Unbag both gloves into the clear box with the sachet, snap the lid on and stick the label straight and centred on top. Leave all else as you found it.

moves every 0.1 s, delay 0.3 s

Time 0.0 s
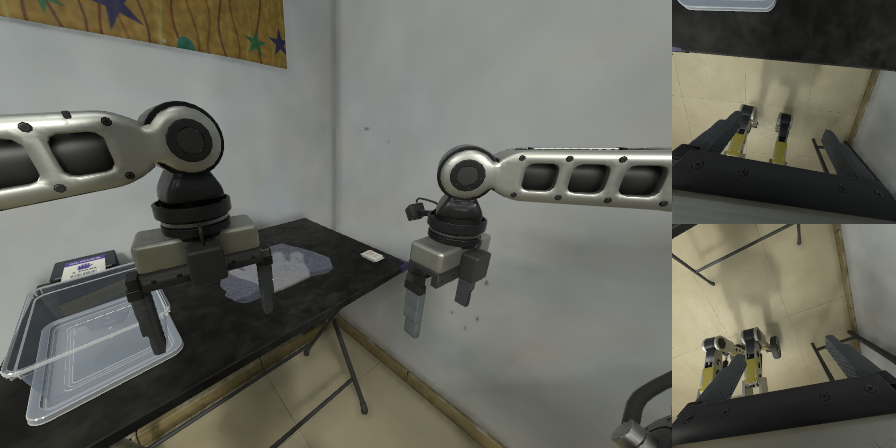C520 R540564325500600500583500555110e605510295 L464555309500600500584500555110e417510256 E467520

hold
E510510
E536536
E567567
E591591
E594594
E575575
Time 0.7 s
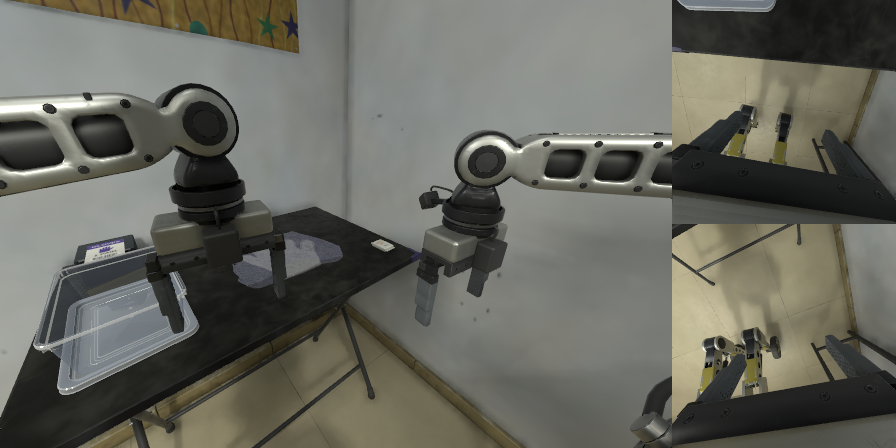C524 R547563322500600500587500549110e610509287 L471553312500600500587500548110e419508262 E472525

hold
hold
hold
hold
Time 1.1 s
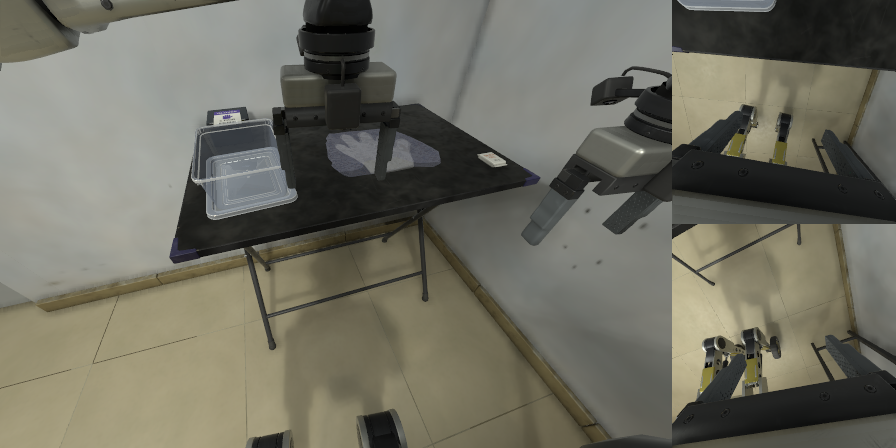C545 R579555303500600500599500514110e625501248 L504545321500600500599500514110e438500293 E493546

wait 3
R500499500 L500499500
R500495500e500495500 L500495500e500495500
R500489500e500489500 L500489500e500489500
R500483500e500483500 L500483500e500483500
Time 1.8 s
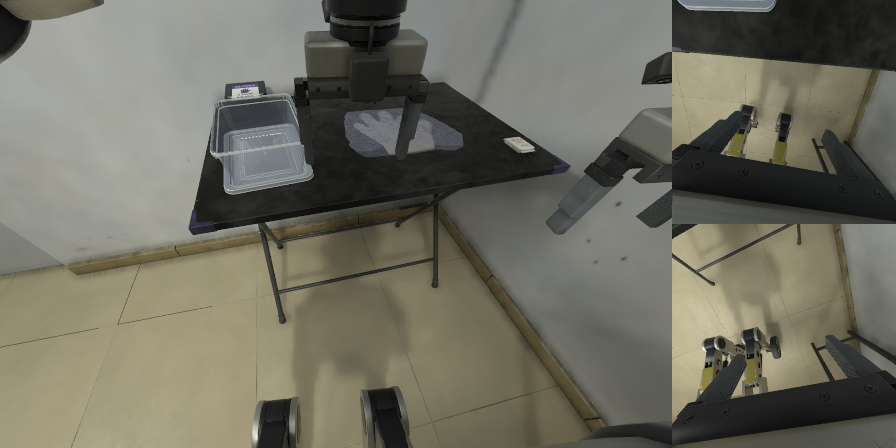C548 R581554300500600500600500510110e625500243 L507544321500600500600500510110e440499296 E495548

R500479500e500479500 L500479500e500480500
R500474500e499476500 L500474500e501476499
R500474500e499477499 L500474500e501477499
R500479500e500480500 L500479500e500480500
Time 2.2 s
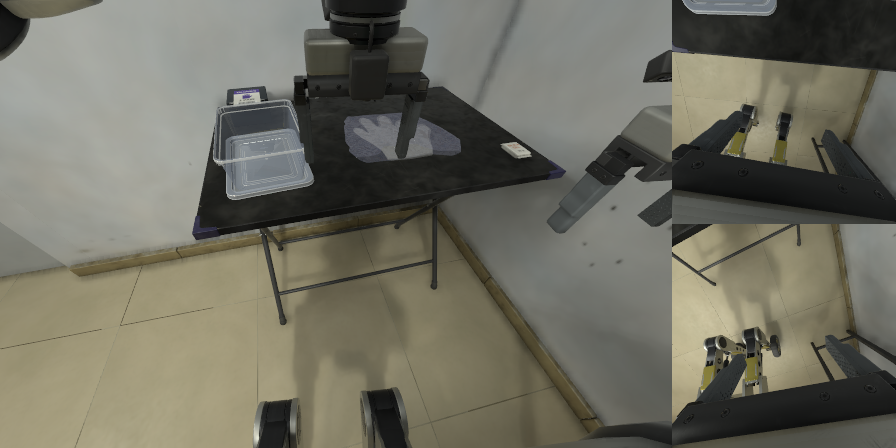C548 R581553300500600500600500510110e625501243 L507544321500600500600500510110e440500296 E495548

R500481500e500480500 L500481500e500480500
R500480500e500480500 L500480500e500480500
R500480500e500480500 L500480500e500480500
R500480500e500480500 L500480500e500480500
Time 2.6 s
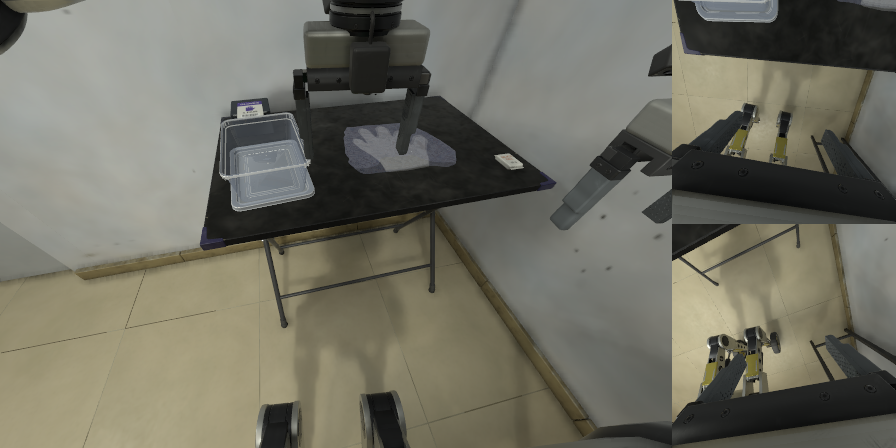C548 R581552300500600500600500510110e625500243 L507543321500600500600500510110e441500296 E495548

R500481500e500480500 L500481500e500480500
R500480500e500480500 L500480500e500480500
R500480500e500480500 L500480500e500480500
R500480500e500480500 L500480500e500480500
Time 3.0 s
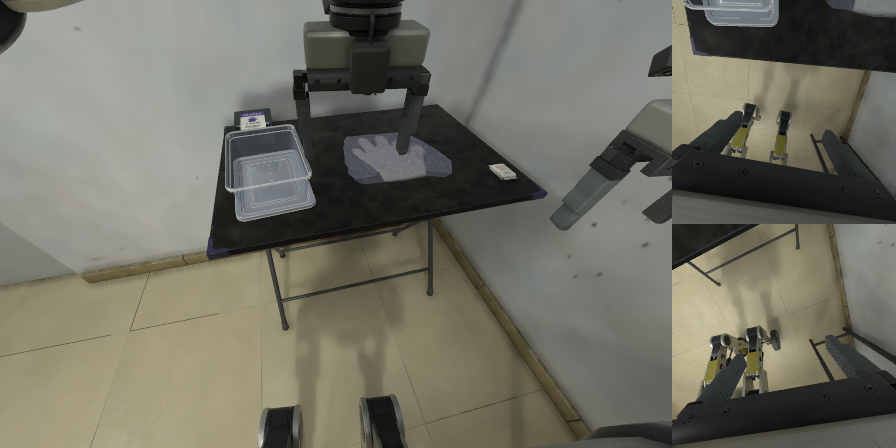C548 R581552300500600500600500510110e625500243 L507542321500600500600500510110e441500296 E495548

R500480500e500480500 L500481500e500480500
R500480500e500480500 L500480500e500480500
R500480500e500480500 L500480500e500480500
R500481500e500480500 L500480500e500481500
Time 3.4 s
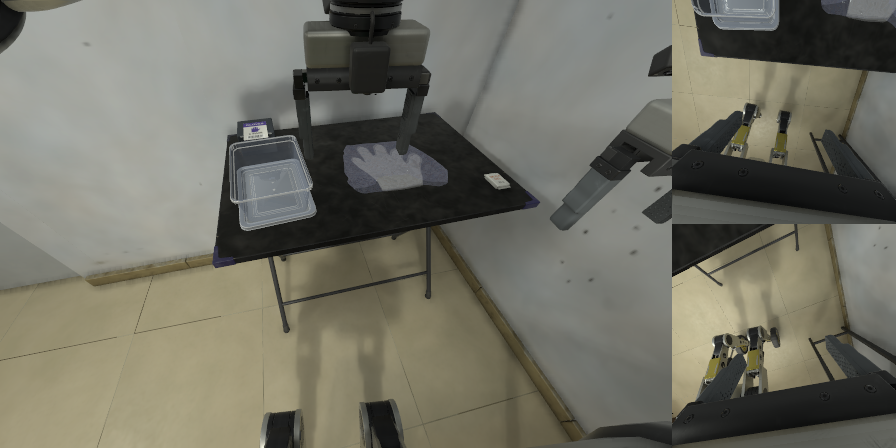C548 R581552300500600500600500510110e625500243 L507542321500600500600500510110e441499296 E495548

R500482500e501481500 L500482500e500481501
R500486500e502483501 L500486500e499482501
R500492500e501489501 L500492500e499488501
R500498500 L500498500
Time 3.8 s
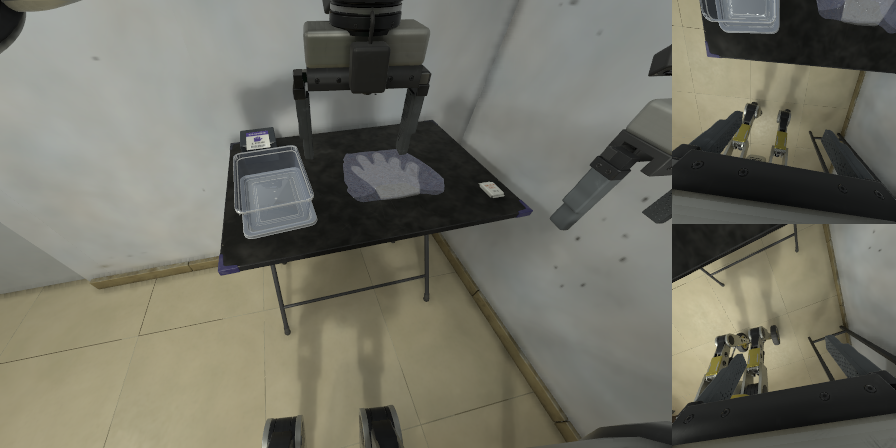C548 R581552300500600500600500510110e625500243 L507542321500600500600500510110e441499296 E495548

hold
hold
hold
hold
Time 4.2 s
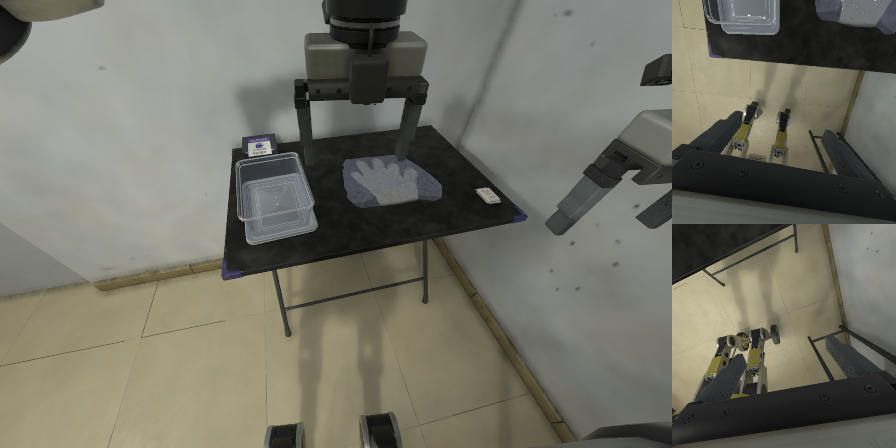C548 R581554300500600500600500510110e625500243 L507545321500600500600500510110e440499296 E495548

B500500498
B500500489
B500500477
B500500463
R501500499 L501500500 B500500452
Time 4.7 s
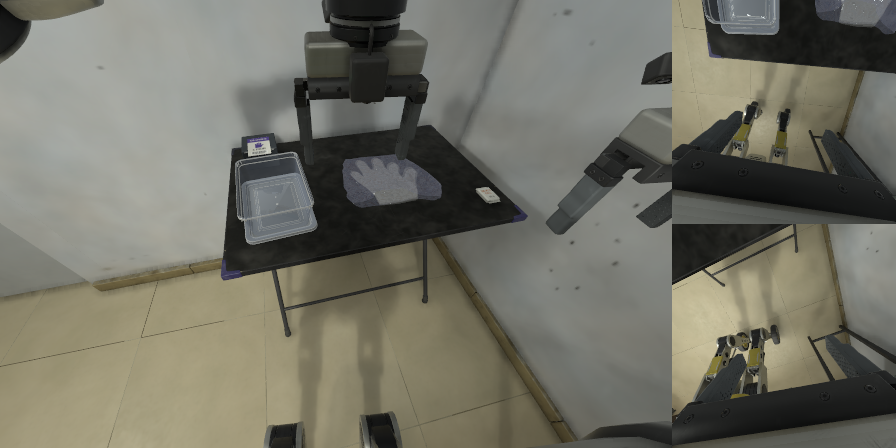C548 R582554300500600500600500510110e625500243 L507544321500600500600500510110e440499296 E495548

B500500442
L501500500 B500500434
B500500427
R501500499 B500500424
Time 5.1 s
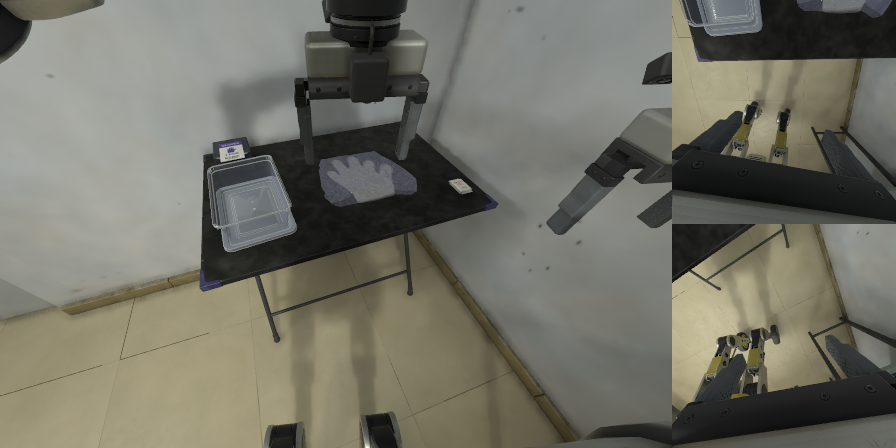C548 R582554300500600500600500510110e625500246 L508544321500600500600500510110e439499295 E495548

B500500423
B500500424
B500500428
B500500434
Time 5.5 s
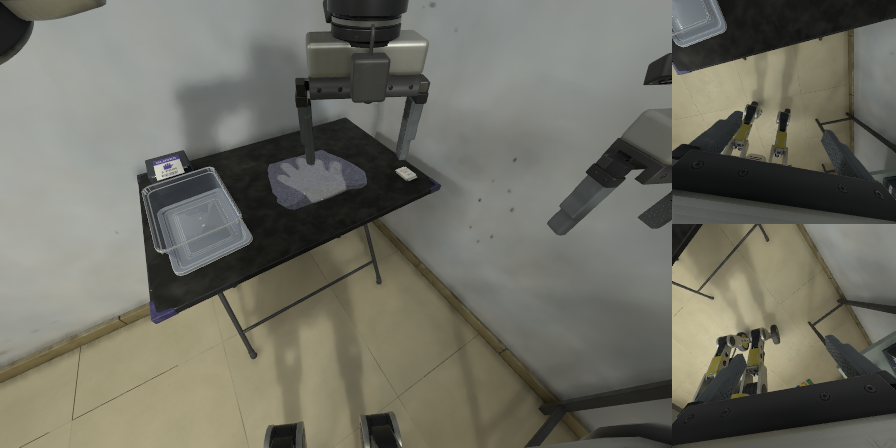C548 R582554300500600500600500510110e625500246 L508544321500600500600500510110e439499294 E495548

B500500441
B500500451
R499500501 B500500463
B500500476
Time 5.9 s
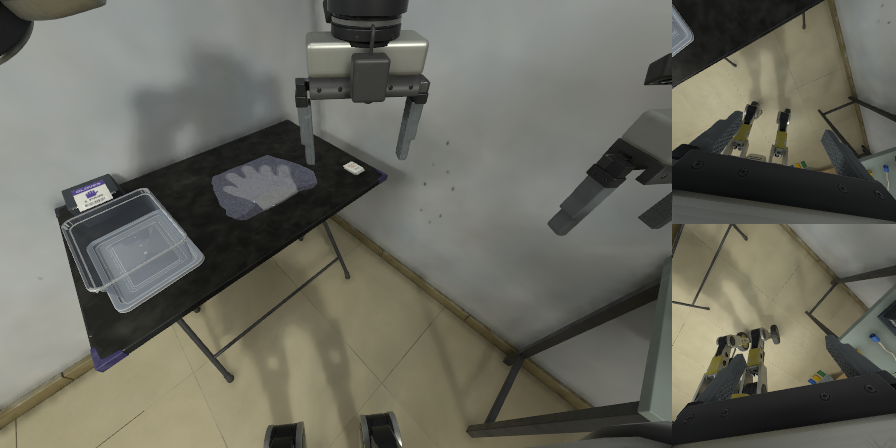C548 R582554300500600500600500510110e625500245 L508544321500600500600500510110e439499295 E495548

L499500500 B500500489
R499499501 B504500502
L499499500 B513500514
B525501525
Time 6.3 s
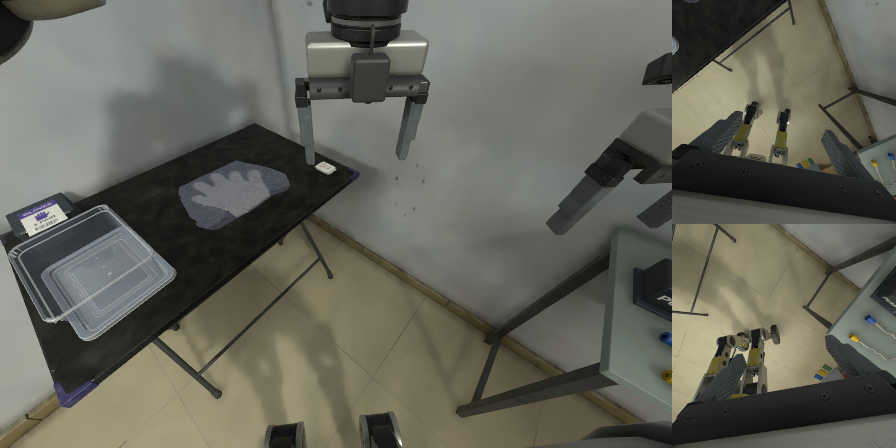C548 R582554300500600500600500510110e625500243 L508544321500600500600500510110e440499296 E495548

L499501503 B537501536
R499501502 L498501502 B546502547
B554502555
B560503561
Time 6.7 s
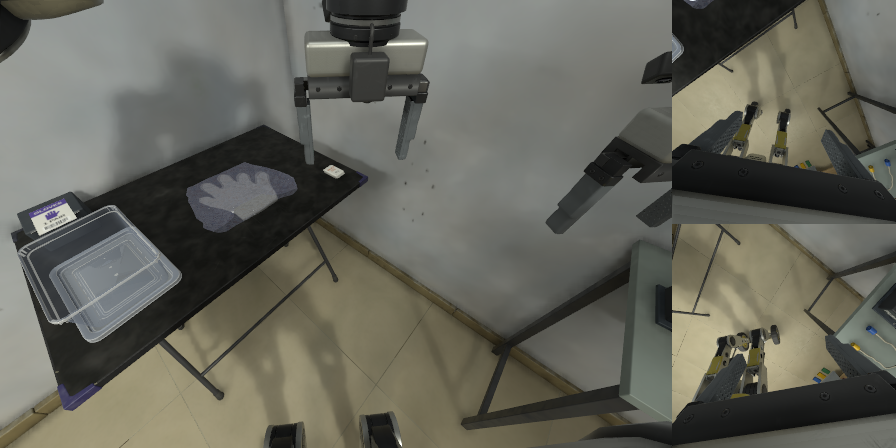C548 R581554300500600500600500510110e626500240 L507544321500600500600500510110e441499295 E495548

B565504566
B567505569
B567505570
B566504568
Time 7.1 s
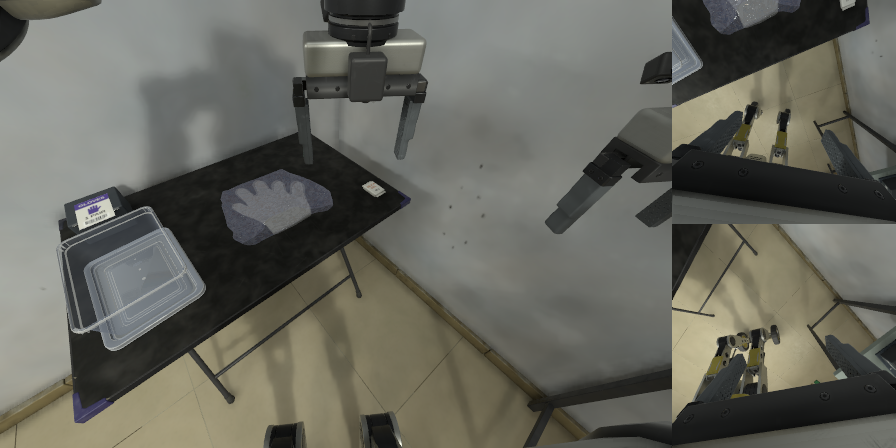C548 R581554300500600500600500510110e626500237 L507544321500600500600500510110e442499294 E495548

B562503564
B557503558
B550503551
B541502542
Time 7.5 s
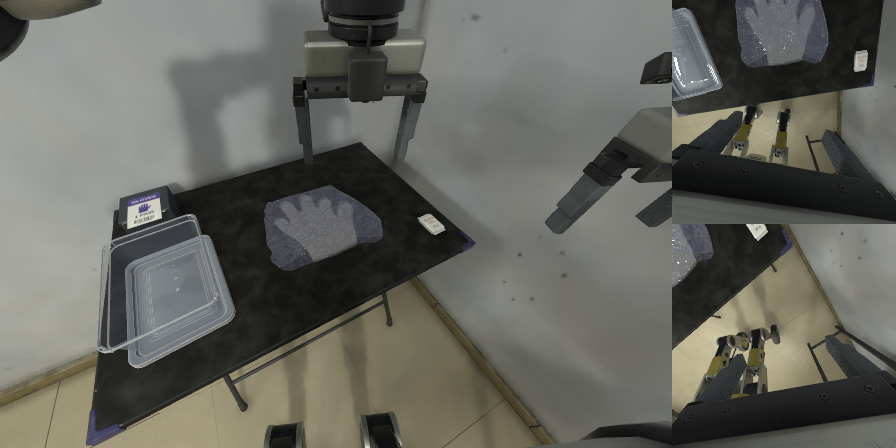C548 R581554300500600500600500510110e626499237 L507544321500600500600500510110e442499294 E495548

B530501532
B520500521
L501499498
R501499498
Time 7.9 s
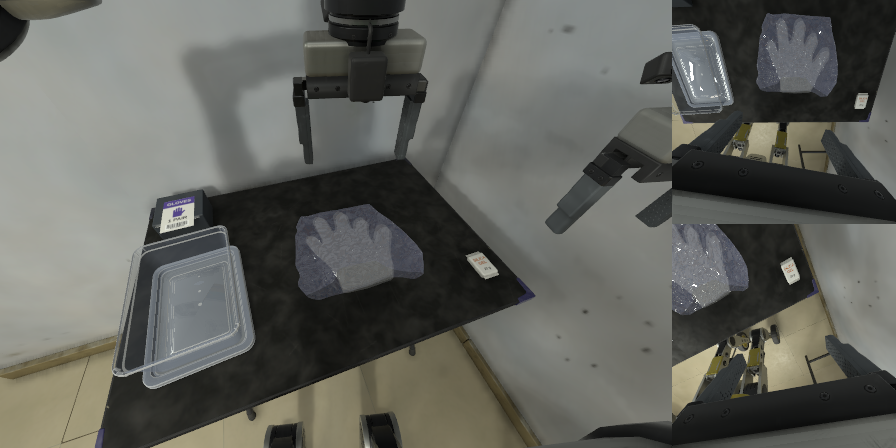C548 R581554300500600499600500510110e626499240 L507544321500600500600500510110e441499295 E495548

hold
R500500499 L501500499
hold
hold
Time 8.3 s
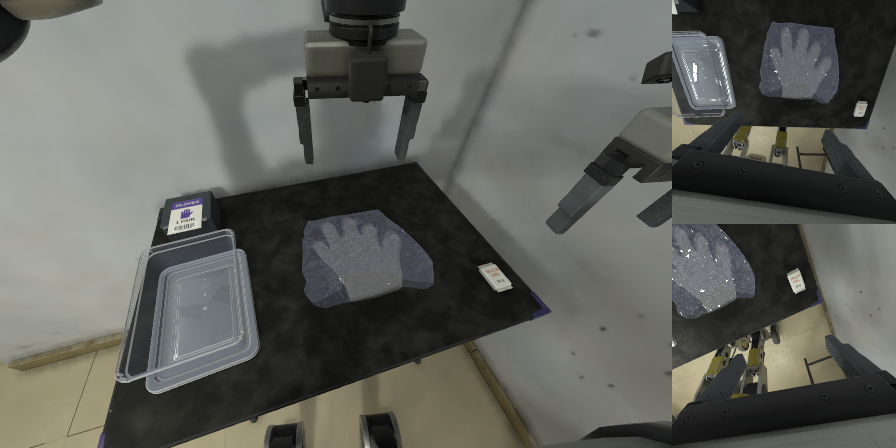C548 R581554300500600500600500510110e625500244 L507544321500600500600500510110e440499296 E495548

hold
hold
R500501501
R502502504501501502500
R504504508502503503500
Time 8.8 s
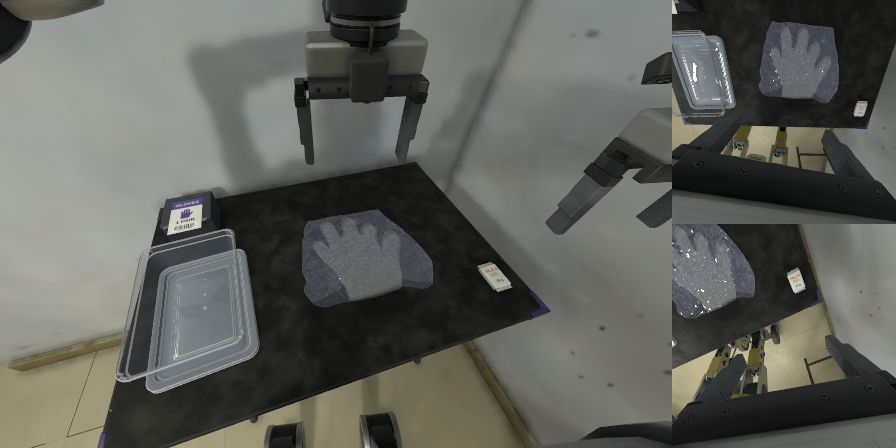C548 R581554300500600500600500510110e625500243 L507544321500600500600500510110e440499296 E495548

R506507513503505505500e506517501
R507510517504507506500e508524502
R507514521505507508500e508530504
R507518525505508509500e507534507
